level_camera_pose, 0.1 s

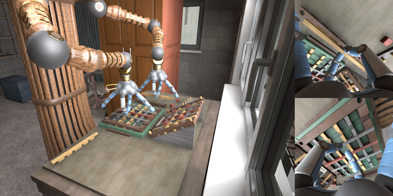R -117 438 888, 0 100 0, 21 0 98, 16, tips 0 -17 178, 145 0 158, 0 18 179, -146 0 158. L 66 437 1127, 1 100 0, 45 -1 89, 5, tips 0 12 178, 140 0 163, 0 -13 178, -140 0 161. Base. Camera 531, 0 38 93, 100 1 0
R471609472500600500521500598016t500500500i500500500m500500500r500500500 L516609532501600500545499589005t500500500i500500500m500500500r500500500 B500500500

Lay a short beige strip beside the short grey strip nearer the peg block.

R464609464499600500504500600016i500500499m501500500 L508609522501600500545500589000t500477484m500535474
